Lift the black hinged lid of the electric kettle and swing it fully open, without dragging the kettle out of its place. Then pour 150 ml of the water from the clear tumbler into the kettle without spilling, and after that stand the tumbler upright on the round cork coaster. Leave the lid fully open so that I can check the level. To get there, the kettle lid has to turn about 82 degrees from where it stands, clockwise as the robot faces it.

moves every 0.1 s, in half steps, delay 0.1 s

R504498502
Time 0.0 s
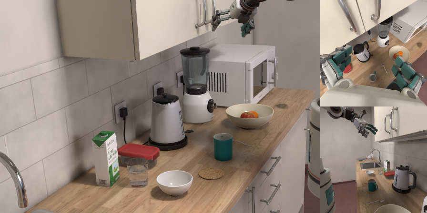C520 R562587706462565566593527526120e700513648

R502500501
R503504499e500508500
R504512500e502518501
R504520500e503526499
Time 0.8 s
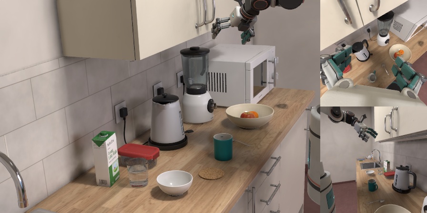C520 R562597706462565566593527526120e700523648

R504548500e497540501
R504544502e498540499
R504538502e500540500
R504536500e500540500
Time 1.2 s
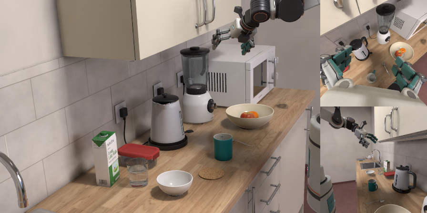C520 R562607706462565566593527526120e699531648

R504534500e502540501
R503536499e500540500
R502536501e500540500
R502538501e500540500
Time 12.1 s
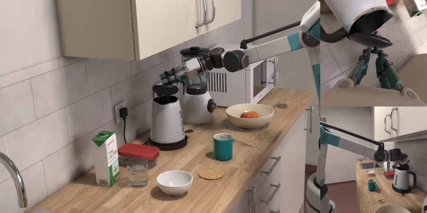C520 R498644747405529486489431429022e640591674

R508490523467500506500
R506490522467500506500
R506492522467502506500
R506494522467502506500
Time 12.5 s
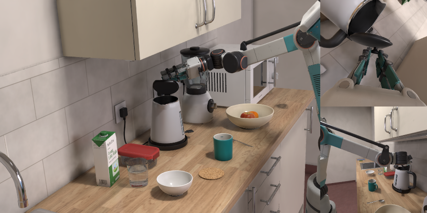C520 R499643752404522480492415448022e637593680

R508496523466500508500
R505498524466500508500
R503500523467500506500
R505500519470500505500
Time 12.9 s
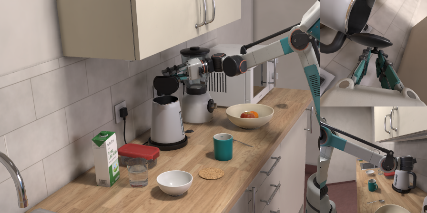C520 R499643758404512476495404472022e634596686

R506500516474500504500
R504500510483500504500
R502498505490500502500
R502496501495500502500
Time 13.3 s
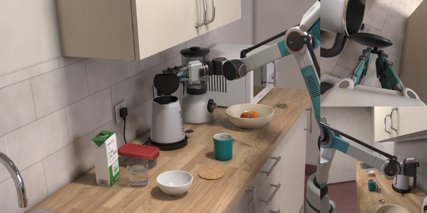C520 R500644761403506475497401486022e632598689

hold
hold
hold
hold
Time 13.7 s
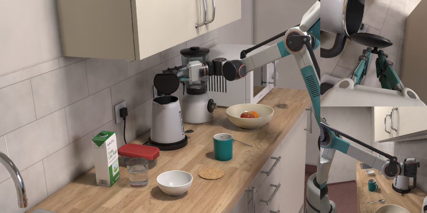C520 R500644761403506475497401486022e632598690

hold
hold
R502498496500500500520
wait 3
R501496498
hold
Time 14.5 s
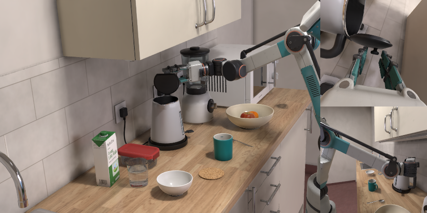C520 R500644760403506475497401486042e632598690

hold
hold
R508498501
R518496503
R536494507
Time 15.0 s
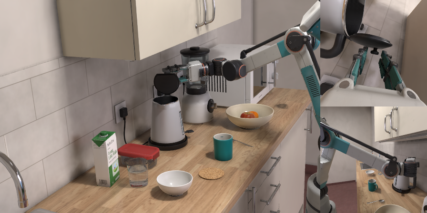C520 R501644761403506475497401486042e632597689

R554494512
R572492515
R583492514
R583496494504496500500
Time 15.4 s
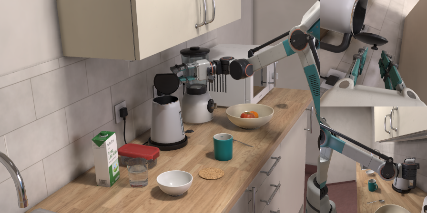C520 R514643764403506475497401486042e639595687

R570502467511490500507
R548506433520484500500
R527508405526480500512
R508512384532476502500
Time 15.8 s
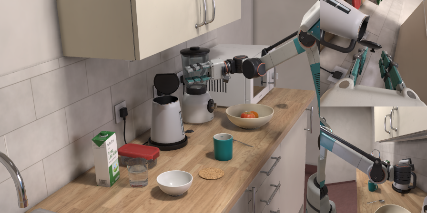C520 R527645755406509468499403476054e644592680

R496514377533474503506
R483518376535472504500
R475520379536472507505
R467526384536474507500
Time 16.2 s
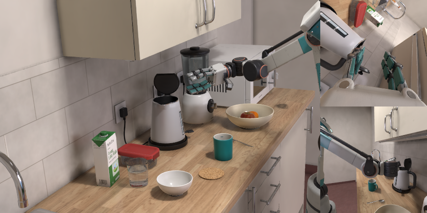C520 R525649728413516454509412453063e647589671

R463532387534476506505
R457538391534478506500
R454542394537480505505
R451546399537482505500
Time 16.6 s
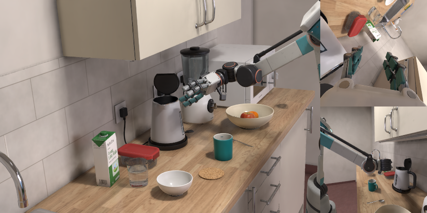C520 R516657704421526445522428434074e645589667

R449548400536482507506
R443550404538484507500
R440550405537486509505
R439548407538488512500
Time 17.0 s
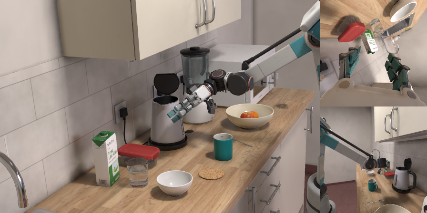C520 R503668683426538445534451420086e640590665

R439546409538488512505
R437546408538488512500
R438546411538488514505
R446544418534488512500
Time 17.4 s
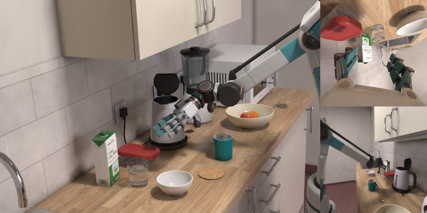C520 R489679663427547450545479414096e631592662

R455540431528490510500
R470528453521492507500
R482516471513494505500
R493506486
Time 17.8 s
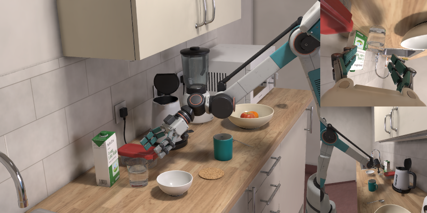C520 R480687650427551454552498415099e624594660

hold
hold
hold
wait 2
R505496504
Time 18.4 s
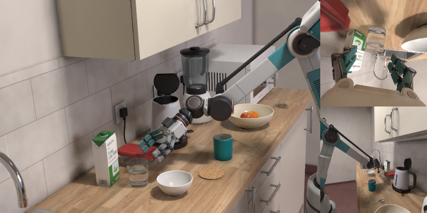C520 R479688648427551454553500415099e624594660

hold
hold
R502498501
hold
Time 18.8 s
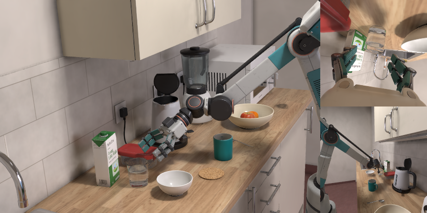C520 R480688649427551454553500415099e624594660

R502498501
R499504497
R494512493
R485526489
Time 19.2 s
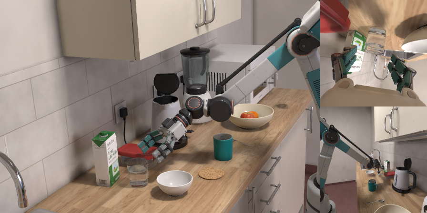C520 R479690648427551454553500415099e622595660

R478536484500500500497
R473544482
R474546480503502499495
R477542482
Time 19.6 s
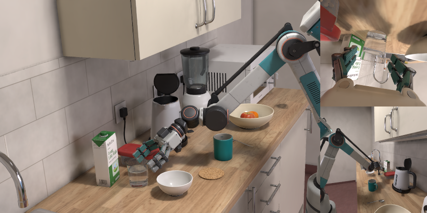C520 R472700644427551455553500415094e612599660

R480536485500500500497
R485530489
R488522493
R495512496
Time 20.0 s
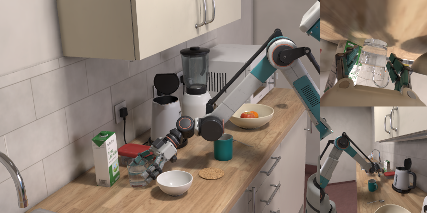C520 R468708641427551455553500415091e604604660

R498506499
hold
R502498501
R503496499500500500476
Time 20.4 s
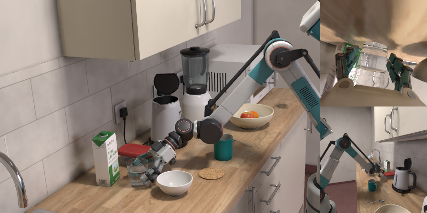C520 R468709641427551455553500415091e603604660

hold
hold
hold
R504496502
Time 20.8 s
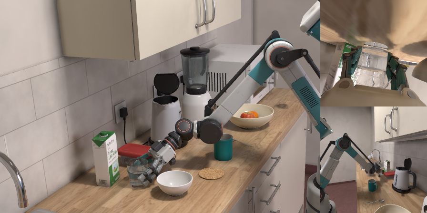C520 R467709641427552455553500415074e603604660

hold
hold
hold
hold
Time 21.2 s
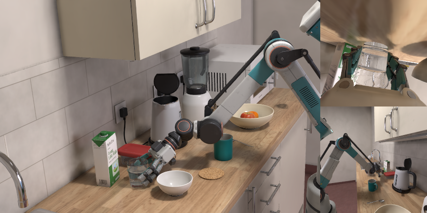C520 R468709641427552455553500415074e603604660

hold
hold
R504494502
hold
